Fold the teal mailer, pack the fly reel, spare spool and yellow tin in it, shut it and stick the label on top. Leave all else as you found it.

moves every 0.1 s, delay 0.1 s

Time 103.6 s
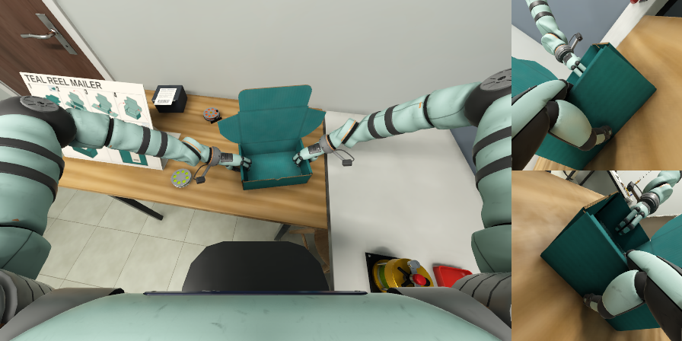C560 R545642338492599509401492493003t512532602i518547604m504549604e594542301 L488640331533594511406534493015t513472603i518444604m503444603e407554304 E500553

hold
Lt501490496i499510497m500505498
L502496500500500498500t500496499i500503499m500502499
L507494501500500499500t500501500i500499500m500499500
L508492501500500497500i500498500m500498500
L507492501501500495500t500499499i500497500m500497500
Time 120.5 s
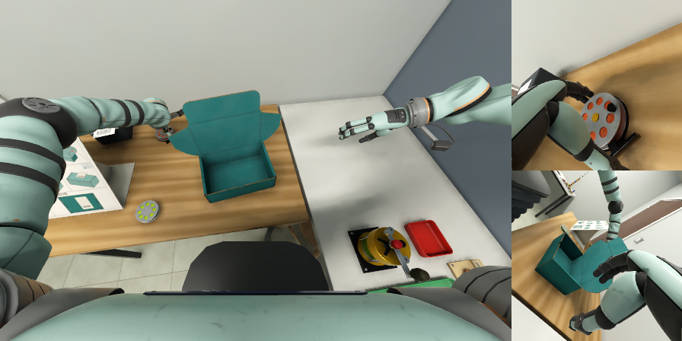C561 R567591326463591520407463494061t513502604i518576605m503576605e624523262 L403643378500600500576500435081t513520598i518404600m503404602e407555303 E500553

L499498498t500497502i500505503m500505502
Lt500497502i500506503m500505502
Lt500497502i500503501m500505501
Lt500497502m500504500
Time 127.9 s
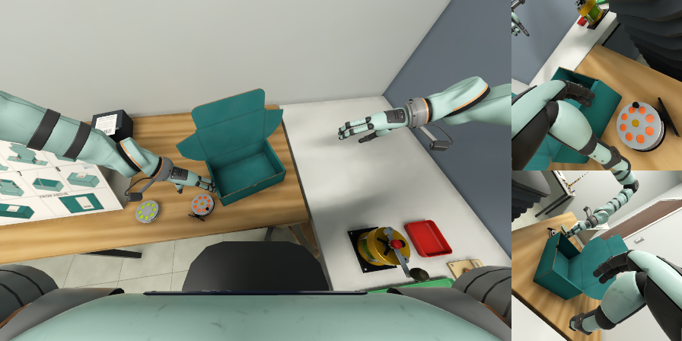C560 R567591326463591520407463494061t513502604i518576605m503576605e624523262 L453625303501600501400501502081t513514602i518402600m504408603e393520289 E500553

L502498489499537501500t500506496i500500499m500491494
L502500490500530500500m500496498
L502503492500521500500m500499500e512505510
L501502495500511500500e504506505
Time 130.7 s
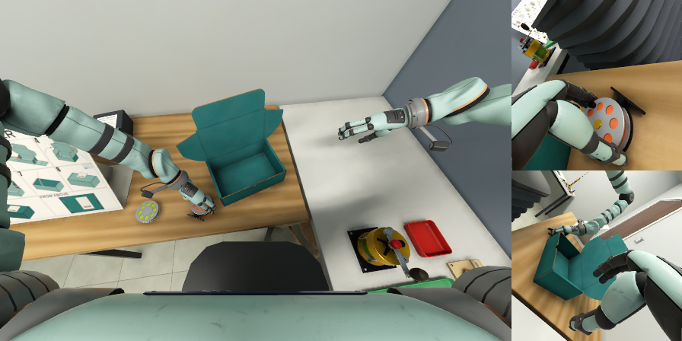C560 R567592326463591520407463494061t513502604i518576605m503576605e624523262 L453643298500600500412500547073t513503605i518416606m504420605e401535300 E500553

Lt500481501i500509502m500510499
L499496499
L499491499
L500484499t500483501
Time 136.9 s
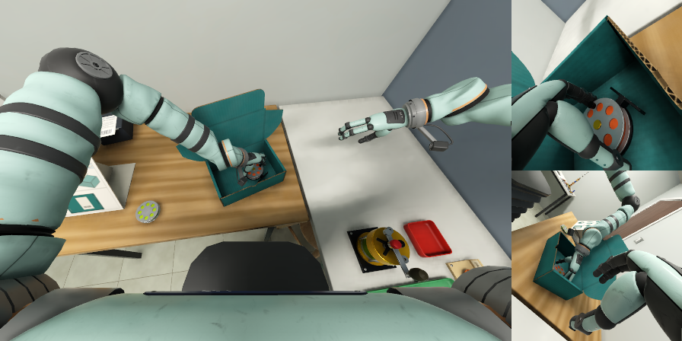C560 R566592326463591520407463494061t513502604i518576605m503576605e623523262 L499642331500600500423500437081t513513602i517412605m504408605e434541311 E500553

L499497499
L499493499
L499486499
L499478499
L499469499
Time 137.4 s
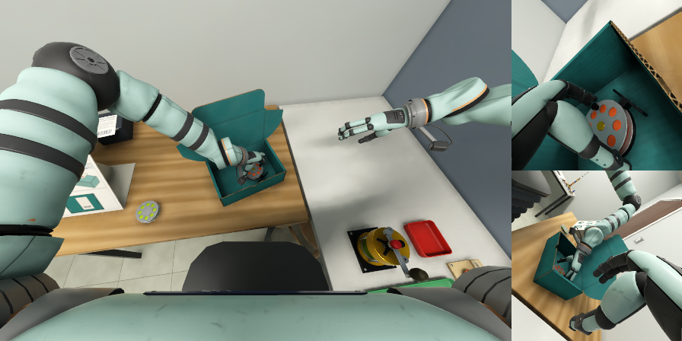C560 R566592326463591520407463494061t513502604i518576605m503576605e623523262 L499640331500600500423500436081t513513602i517412605m504408605e434538311 E500553

L500461499
L500463499
L499479498
L499493499
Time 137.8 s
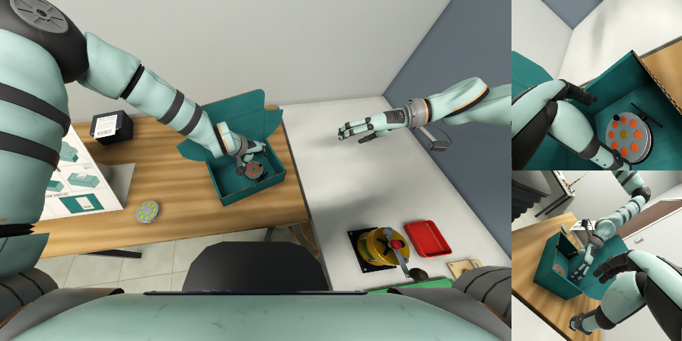C560 R566592326463591520407463494061t513502604i518576605m503576605e623523262 L499625331500600500423500437081t513513602i517412605m504408605e434524309 E500553

hold
hold
hold
hold
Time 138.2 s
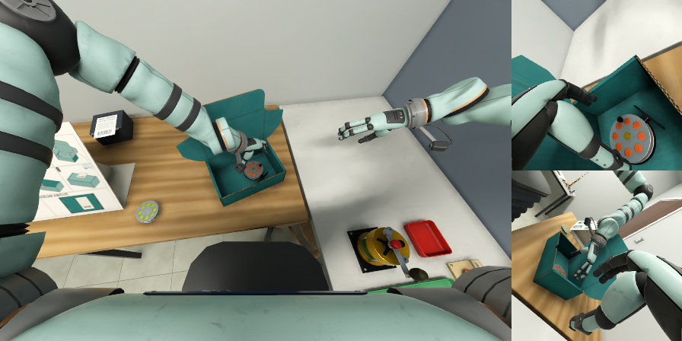C560 R566592326463591520407463494061t513502604i518576605m503576605e623523262 L499624331500600500423500437081t513513602i517412605m504408605e434523308 E500553

hold
hold
L499499499
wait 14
L500488497500496500500e508487496
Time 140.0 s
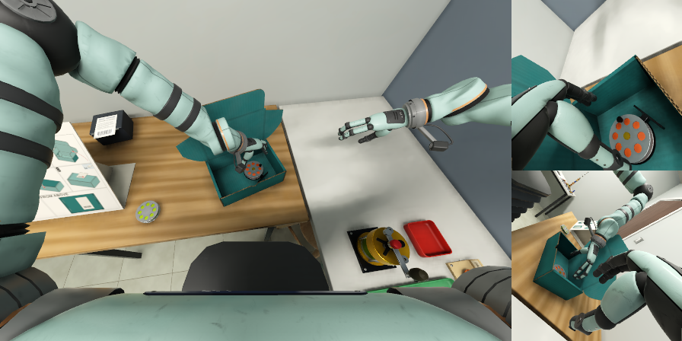C560 R566592326463591520407463494061t513502604i518576605m503576605e623523262 L499624331500600500423500437081t513513602i517411604m504408605e434523308 E500553

L501478494500491500500e512477493
L504474489500488500500e511477492
L507476484500486500500
L508480482500487500500
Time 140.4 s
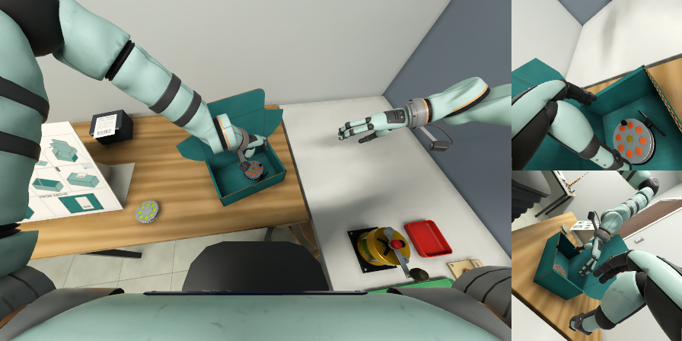C560 R566592326463591520407463494061t513502604i518576605m503576605e624523262 L500616329500600500431500428081t513513602i517411604m504408605e437515305 E500553

L507487481500490501500
L504493488500494501500
L501498495500498500500
hold
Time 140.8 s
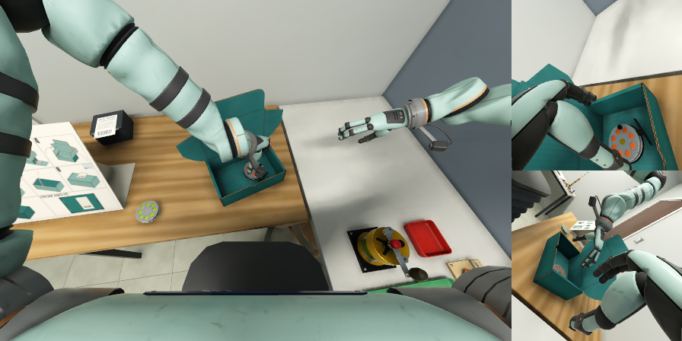C560 R566592327463591520407463494061t513502604i518576605m503576605e623523263 L503611322499600500443500418081t513513602i517411604m504408605e443509303 E500553

hold
L499498499 B499501501
B496508511
B489521528
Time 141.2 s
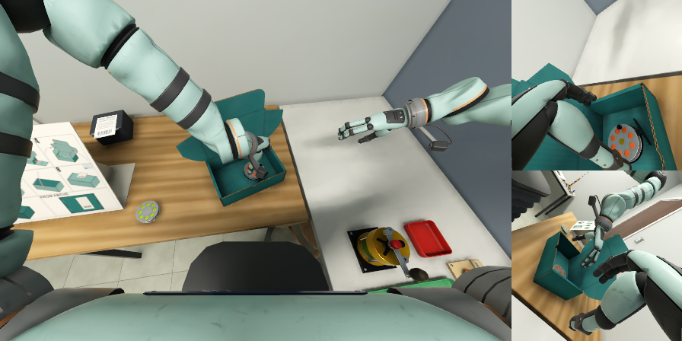C560 R566592326463591520407463494061t513502604i518576605m503576605e623523262 L503611322500600500443500418081t513513602i517411604m504408605e442509303 E500553

B481533543
B478539551
B479538549
B484529537
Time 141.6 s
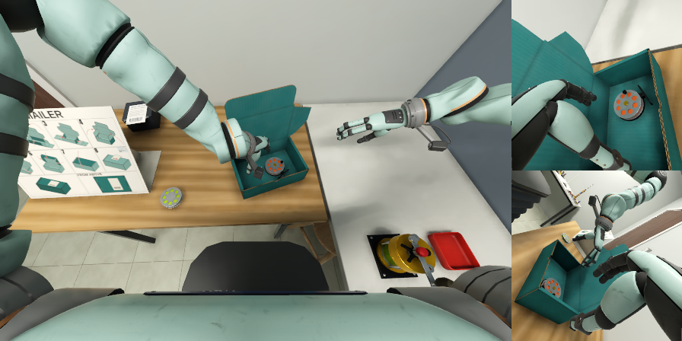C561 R565592326463591520407463494061t513502604i518576605m503576605e622523261 L502611322500600500443500418081t513513602i517410604m504408605e440509302 E500553

B492515520
hold
hold
hold
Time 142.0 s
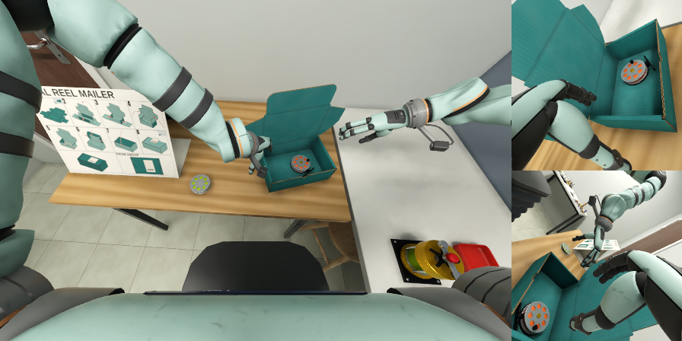C560 R568591327463591520407464494061t513502604i518576605m503576605e626523264 L505611323500600500443500418081t513513602i517410604m504408605e446509304 E500553

hold
hold
hold
hold
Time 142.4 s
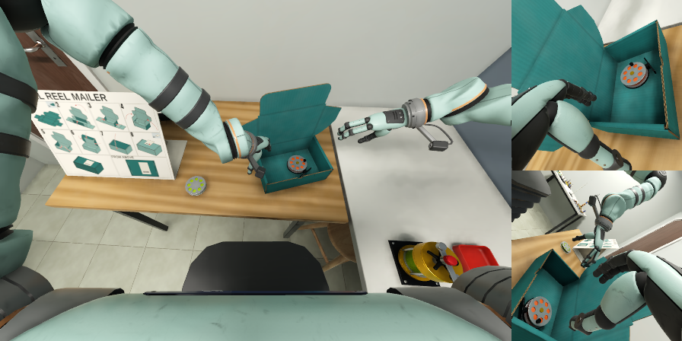C560 R566592326463591520407463494061t513502604i518576605m503576605e623523262 L503611322500600500443500418081t513513602i517410604m504408605e442509303 E500553

hold
hold
R508515502500497501500 L482501497
R516531504499494502500 L462503495500499500500t500506497i500492496m500494496
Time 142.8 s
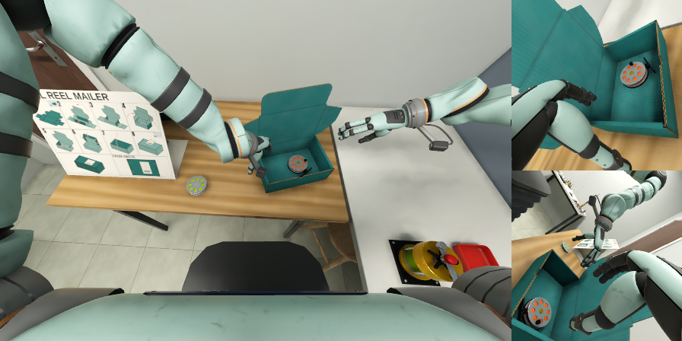C560 R566592327463591520407463494061t513502604i518576605m503576605e623523262 L503611322499600500443500418081t513513602i517410604m504408605e442509303 E500553

R520540506499493502500 L452506494t499507496i500489494m500493495
R523545507499492502500 L450507494500499500500i500490495e455506495
R524547506499491502500 L450508494500499500500
R523548506499491502500 L451508494500499500500t500501499e444517487
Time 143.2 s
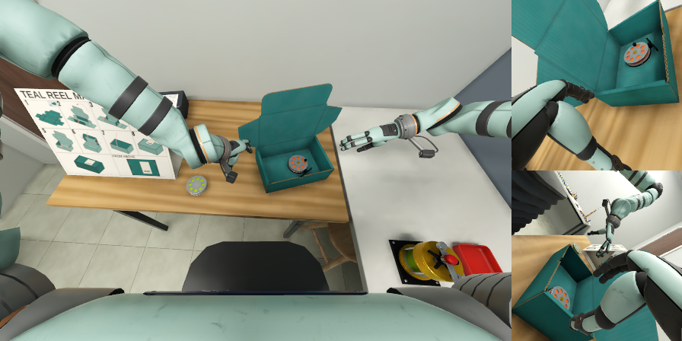C560 R576609329457589514410459485061t513502604i518576605m503576605e621533273 L485613320500600500444500417081t512519599i517404601m504403601e424512302 E500553

R518547505499492502500 L450509493e437524480
R510545502499493501500 L449511493500499500500e439527473
R498536499499495500500 L451514493e446526469
R490524497500497500500 L454516495500499500500e455523468
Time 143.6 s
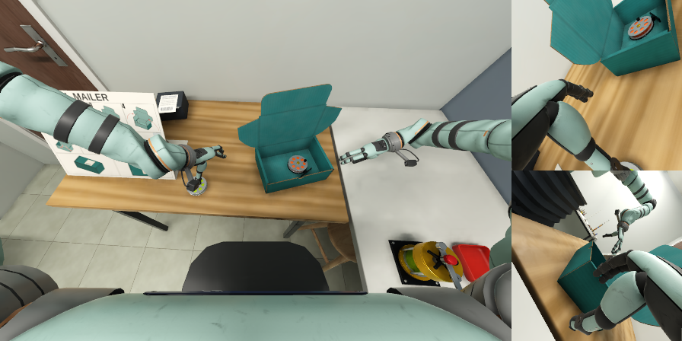C560 R584631331452588506414455474061t513502604i518576605m503576605e613554285 L463618318500600500445500417081t513520598i517402600m504401600e397522294 E500553

R492512497 L464518496e470523476
L476518496500499501500e484517488
L489511497e495510495
L497503499
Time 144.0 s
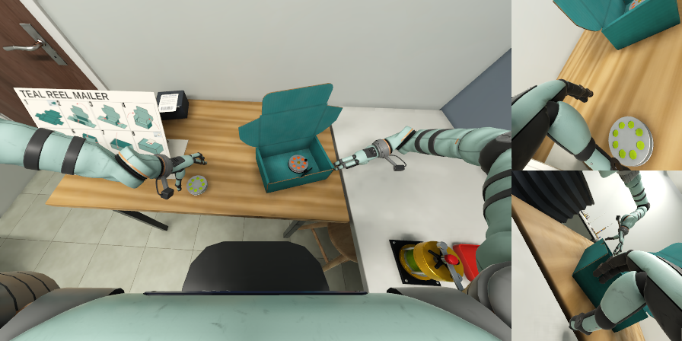C560 R581637330452587505415455472061t513502604i518576605m503576605e611559287 L447626317500600500446500416081t513520598i517402600m504401600e383531283 E500553

L500499500
hold
hold
hold
R499498499
